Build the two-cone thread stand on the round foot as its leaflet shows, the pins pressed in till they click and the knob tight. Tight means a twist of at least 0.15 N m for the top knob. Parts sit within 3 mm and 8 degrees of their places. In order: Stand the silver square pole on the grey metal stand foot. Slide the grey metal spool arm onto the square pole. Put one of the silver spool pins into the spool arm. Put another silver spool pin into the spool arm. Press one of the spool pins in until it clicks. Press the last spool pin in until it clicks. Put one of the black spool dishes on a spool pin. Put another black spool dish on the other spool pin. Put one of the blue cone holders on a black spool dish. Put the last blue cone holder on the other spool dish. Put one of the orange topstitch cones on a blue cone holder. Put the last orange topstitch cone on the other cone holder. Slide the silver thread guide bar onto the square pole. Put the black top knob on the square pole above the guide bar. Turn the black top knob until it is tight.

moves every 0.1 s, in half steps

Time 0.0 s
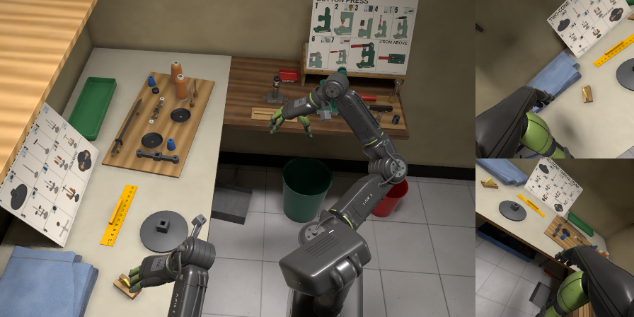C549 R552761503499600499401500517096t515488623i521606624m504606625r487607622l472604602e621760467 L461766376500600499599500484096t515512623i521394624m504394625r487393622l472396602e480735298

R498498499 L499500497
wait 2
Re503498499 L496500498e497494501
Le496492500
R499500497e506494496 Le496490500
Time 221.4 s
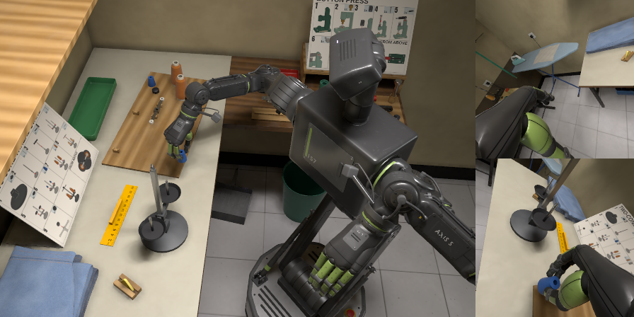C549 R462796509499600501438500421017t516528624i524559625m506562625r490543556l478542551e536763572 L560718363500600501579499561096t515512623i521394624m504394625r487393622l472396602e638705343

R525504478501472498500
R521502483499478497500
R514500489498484499500
hold
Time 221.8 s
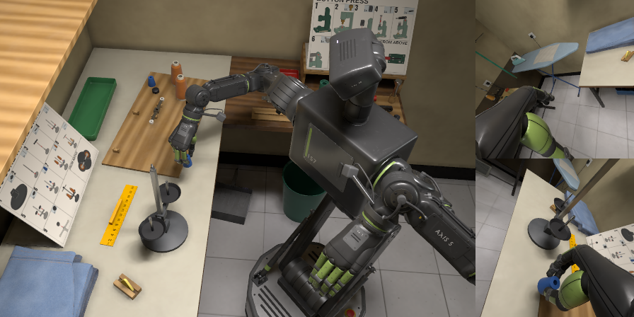C549 R466797506500600500452500412017t516528624i524559625m506562625r490543556l478542551e535762572 L560718363500600501579499561096t515512623i521394624m504394625r487393622l472396602e638705343

hold
hold
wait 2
R499500497
hold
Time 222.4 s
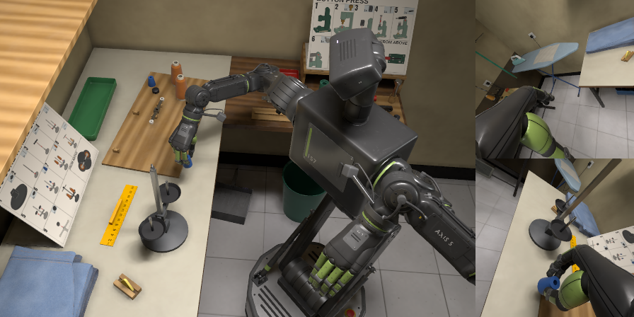C549 R467797505499600500454500411017t516528624i524559625m506562625r490543556l478542551e535762572 L560718363500600501579499561096t515512623i521394624m504394625r487393622l472396602e638705343

hold
hold
B501498498
B505489490
B511475477
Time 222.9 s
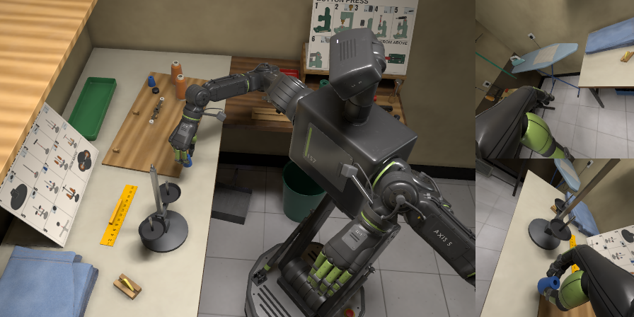C549 R466797507499600500452500412017t516528624i524559625m506562625r490543556l478542551e534762573 L558718363500600501580500560096t515512623i521394624m504394625r487393622l472396602e635705344

B516462464
B519454457
B520453457
B518460464
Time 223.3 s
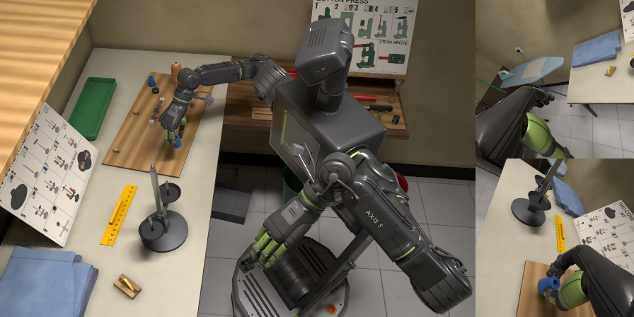C549 R453798533500600500442500418017t516528624i524559625m506562625r490543556l478542551e530762589 L527718380501600500586499550096t515512623i521394624m504394625r487393622l472396602e602704349

B512473474
B505489488
hold
hold
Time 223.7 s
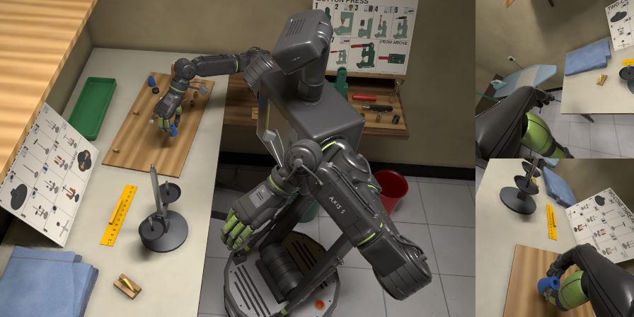C549 R450797542500600500438500421017t516528624i524559625m506562625r490543556l478542551e530762596 L517718386500600500589499546096t515512623i521394624m504394625r487393622l472396602e591706353

hold
hold
hold
hold
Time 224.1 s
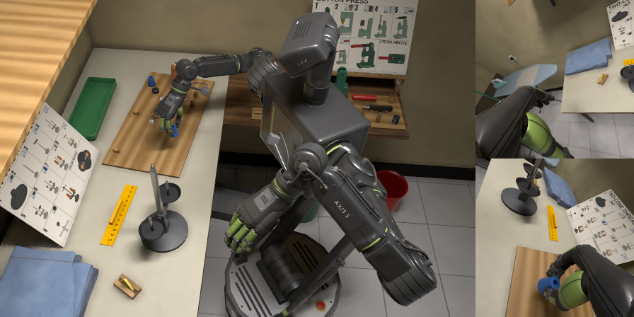C549 R450797542500600500438500421017t516528624i524559625m506562625r490543556l478542551e530762595 L517718385500600501589499546096t515512623i521394624m504394625r487393622l472396602e590705352

hold
hold
R503496497
R499498497
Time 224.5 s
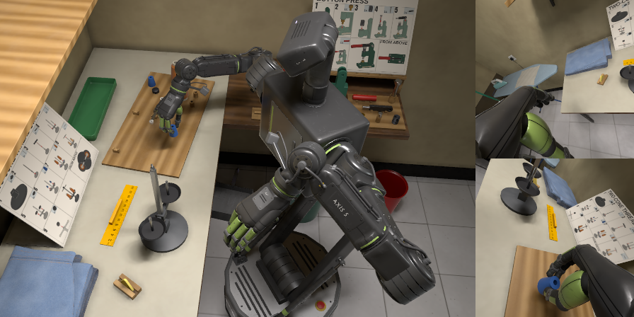C549 R450797542499600500438500421017t516528624i524559625m506562625r490543556l478542551e529762596 L517718385500600501589499546096t515512623i521394624m504394625r487393622l472396602e590705352

R489496486500494500500t501512497
R478492470500484500500
R462490452500474500500
R454490437500468500500
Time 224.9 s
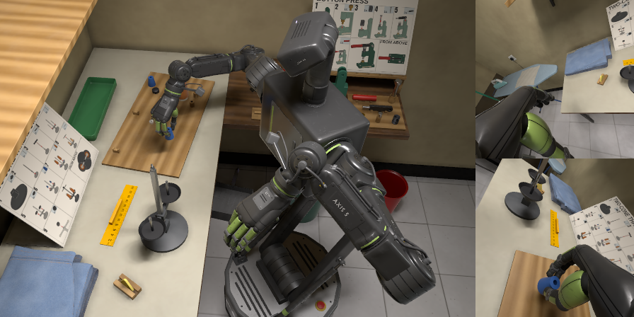C549 R447796538500600500445500416017t516528624i524559625m506562625r490543556l478542551e519759596 L517718386500600500589500546096t515512623i521394624m504394625r487393622l472396602e590705352

R448488430500466500500
R449488429500466500500
R457490439499470502500
R467492456499476502500
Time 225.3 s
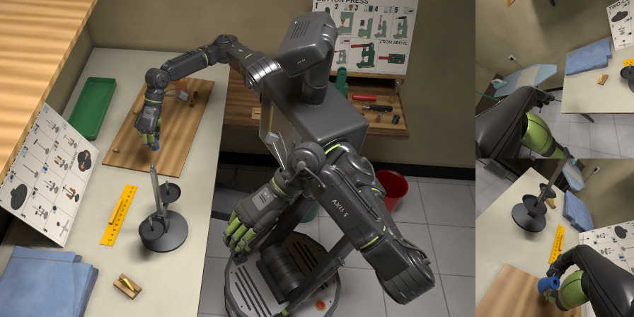C549 R435794522500600501470501405017t516528624i524559625m506562625r490543556l478542551e496746595 L517718385500600500589499546096t515512623i521394624m504394625r487393622l472396602e590705352

R473492463497480501500
R472492461497482501500
R468492450498476499500
R461490441500472500500
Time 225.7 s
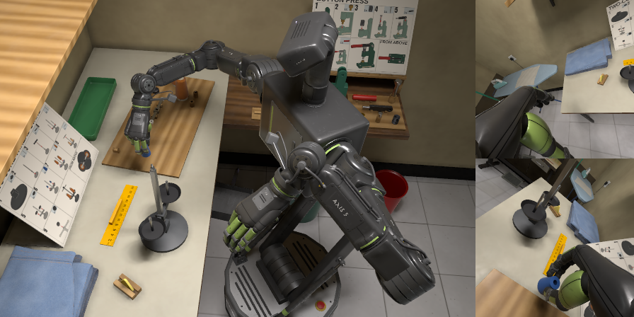C549 R430794515500600500483500402017t516528624i524559625m506562625r490543556l478542551e485752586 L517718385500600500589499546096t515512623i521394624m504394625r487393622l472396602e590705352

R456486432499468502500
R455482425499464502500
R463478417499464502500
R473472409500464500500
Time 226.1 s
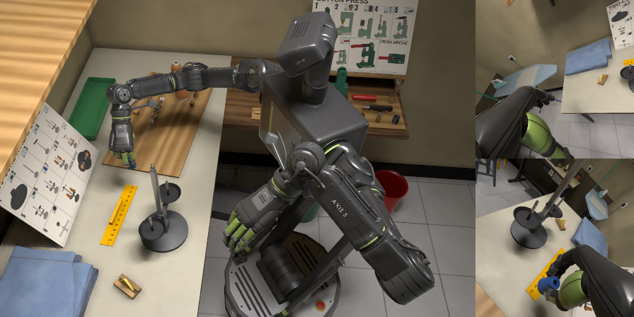C549 R420791499500600500508500400017t516528624i524559625m506562625r490543556l478542551e470760565 L517718385500600500589499546096t515512623i521394624m504394625r487393622l472396602e590705352

R487466404502466501500
R502460400501468503500
R518458403499472502500i499497499m499492496
R531458408499476502500
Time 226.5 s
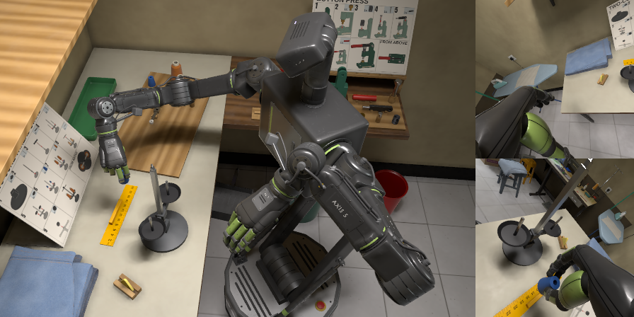C549 R419783476499600500535501406017t516528624i524559625m506562625r490543556l478542551e460758544 L517718385500600501589499546096t515512623i521394624m504394625r487393622l472396602e590705352

R542456412500480500500
R551454418500486500500
R555454422498488499500
R559454423498490499500
